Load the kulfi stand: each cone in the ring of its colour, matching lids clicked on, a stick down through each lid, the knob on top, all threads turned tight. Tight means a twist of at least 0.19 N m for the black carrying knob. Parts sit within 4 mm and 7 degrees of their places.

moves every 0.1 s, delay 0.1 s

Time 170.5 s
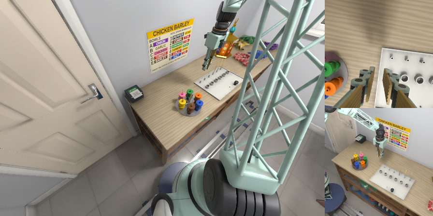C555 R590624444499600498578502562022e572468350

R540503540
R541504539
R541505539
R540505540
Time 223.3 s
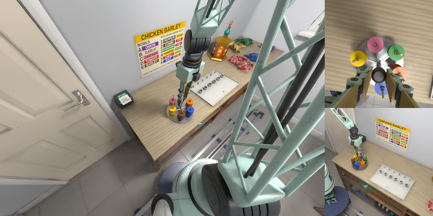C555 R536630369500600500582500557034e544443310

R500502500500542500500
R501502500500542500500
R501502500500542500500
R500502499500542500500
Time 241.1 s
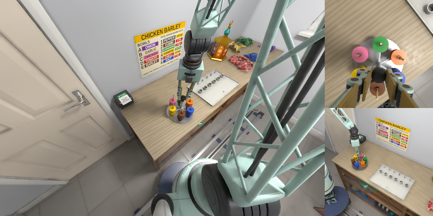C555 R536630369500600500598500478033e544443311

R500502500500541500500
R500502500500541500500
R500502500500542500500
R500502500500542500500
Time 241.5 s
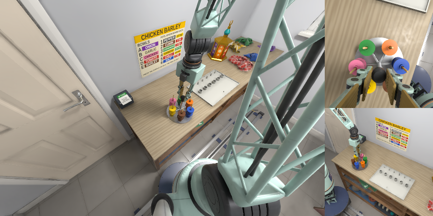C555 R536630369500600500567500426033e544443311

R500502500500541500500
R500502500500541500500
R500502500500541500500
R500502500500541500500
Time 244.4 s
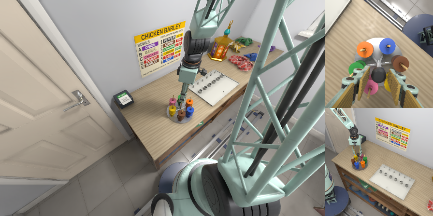C555 R536630369500600500473500404047e544443311

R501500500500459500500
R501500500500459500500
R500500500500459500500
R499500500500459500500
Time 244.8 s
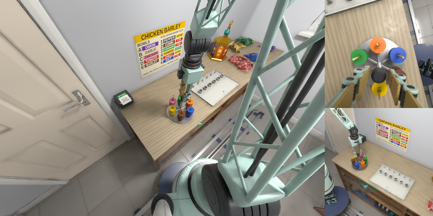C555 R536630369500600500534500406047e544443311

R500500500500459500500
R500500500500459500500
R500500500500459500500
R500500500500459499500
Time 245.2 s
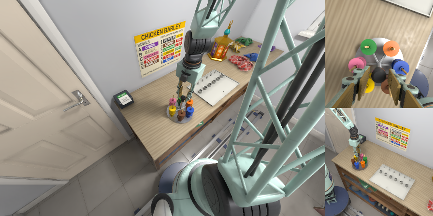C555 R536630369500600501578500437047e544443311

R500500500500459499500
R500500500499459500500
R500500500499459500500
R500500500500459500500
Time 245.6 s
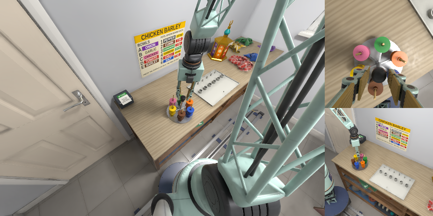C555 R536630369500600500600500502047e544443311

R500500500500459500500
R500500500500459500500
R500500500500459500500
R500500500500459500500
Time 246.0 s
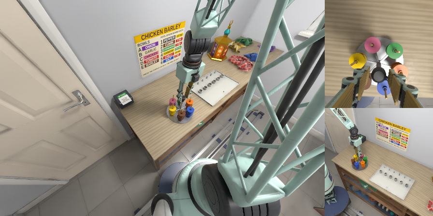C555 R536630368500600500580500560047e544443311

R500500500500459500500
R500500500500459500500
R500500500500459500500
R500500500500459500500
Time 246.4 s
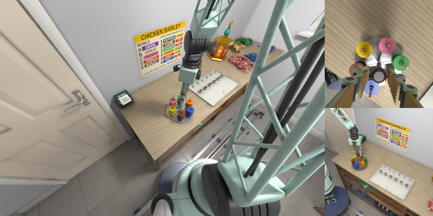C555 R536630368500600500538500592047e544443311

R500500500500460500500
R500500500500460500500
R500500500500459500500
R500500500500459500500
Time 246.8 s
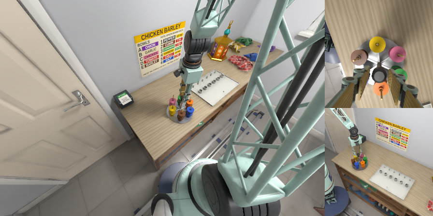C555 R536630369500600500470500596047e544443311

R500500500500459500500
R500500500500470500500
R500500500500486500500
hold
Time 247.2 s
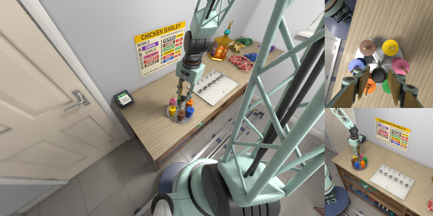C555 R536630368500600500424500565047e544443311

R500500500500501500477
R500500500500501500500
hold
hold
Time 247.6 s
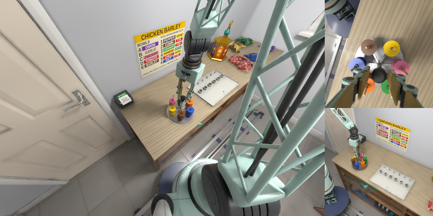C555 R536630368500600500422500563044e544443311

hold
hold
hold
R500501500500511500500
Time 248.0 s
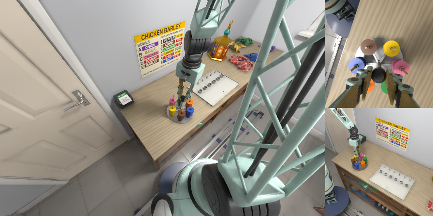C555 R536630368500600500422500563034e544443311

R500501500500527500500
R500502500500537500500
R500502500500541500500
R500502500500541500500
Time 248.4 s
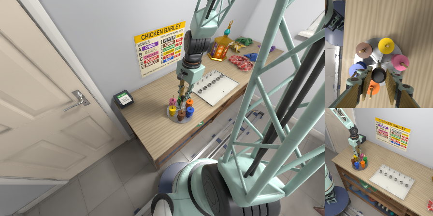C555 R536630368500600500441500581034e544443311

R500502500500541500500
R500502500500541500500
R500502500500541500500
R500502500500541500500
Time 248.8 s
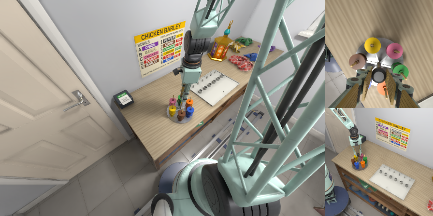C555 R536630369500600500505500600034e544443311

R500502500500541500500
R500502500500541500500
R500502499500541500500
R500503499500539500500
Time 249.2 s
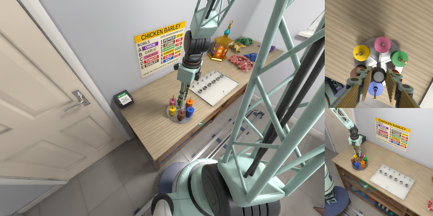C555 R536630369500600500555500583034e544443311

R500504499500532500500
R500506499500524500500
R500507499500519500500
R500508499500516500500
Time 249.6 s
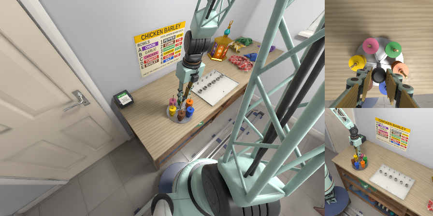C555 R536630369500600500591500542034e544443311

R500508499500513500500
R500508499500509500500
R500508499500505500500
hold
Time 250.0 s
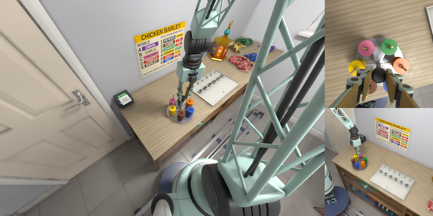C555 R536630369500600500597500524034e544443311

hold
R500508499500517500500
R500508499500534500500
R500508499500535500500
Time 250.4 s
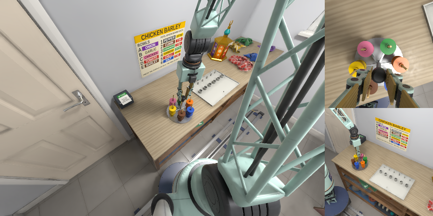C555 R536630369500600500598500520034e544443311

R500508499500525500500
R500508499500514500500
hold
hold
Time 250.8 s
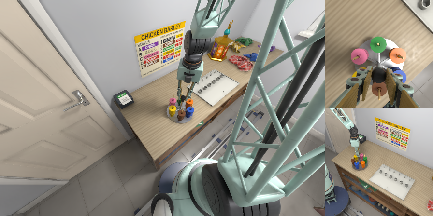C555 R536630369500600500597500475034e544443311

R500508499500518500500
R500508499500535500500
R500508499500535500500
R500508499500524500500
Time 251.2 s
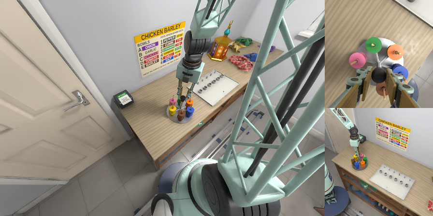C555 R536630369500600500591500458034e544443311

R500508499500514500500
hold
hold
hold
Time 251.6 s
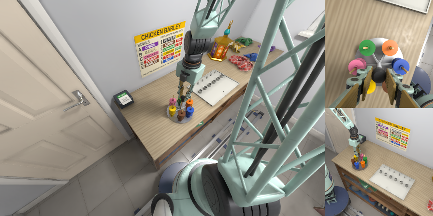C555 R536630369500600501573500432034e544443311

R500508500500517500500
R500508500500534500500
R500508500500535500500
R500508499500525500500
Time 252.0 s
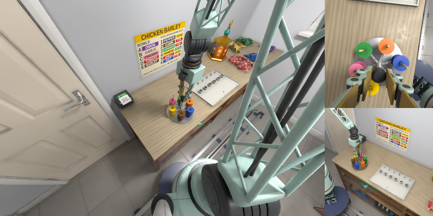C555 R536630369500600500555500416034e544443311

R500508500500514500500
R500508500500506500500
hold
hold
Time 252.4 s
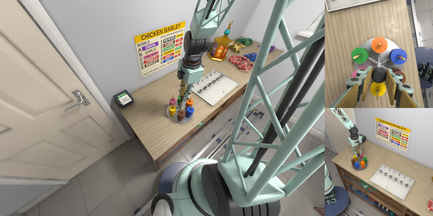C555 R536630369500600500533500406034e544443311

R500508500500517500500
R500508500500534500500
R500508500500535500500
R500508500500525501500
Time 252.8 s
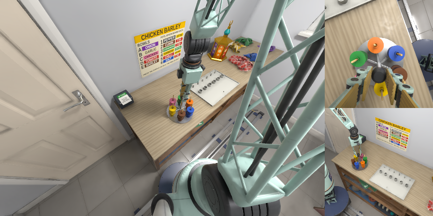C555 R536630369501600500509500400034e544443311

R500508500500515500500
R500507500500508500500
hold
hold
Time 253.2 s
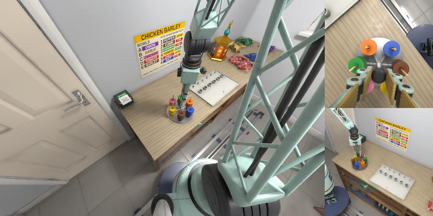C555 R536631369500600500486500401033e544443311

R500507500500507500500
R500507500500512500500
R500507500500512500500
R500506500500509500500
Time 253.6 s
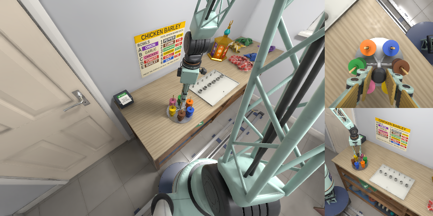C555 R536631369500600500479500402033e544443312

R500506500500506500500
hold
hold
R500506500500504500519
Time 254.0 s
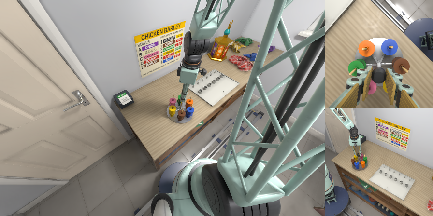C555 R536631369500600500474500404033e544443312

hold
hold
hold
R500493499500500500518
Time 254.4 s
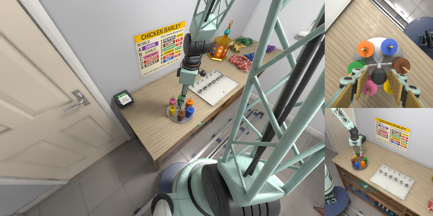C555 R536632369501600500471500404052e543444313

R500483500
R500470499500500500531
R500461500
R500456500500500500540
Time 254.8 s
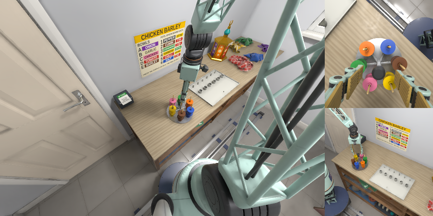C555 R536623368500600501471501404086e544441306

R500453500499500500540
R500455501499500500540
R500461500499500500540
R500470500499500500540
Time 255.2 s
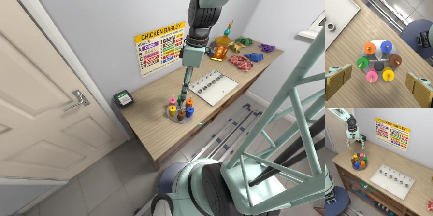C555 R536604368500600501471501404137e547435288

R499480500499500500532
R499490501
R500496501
hold
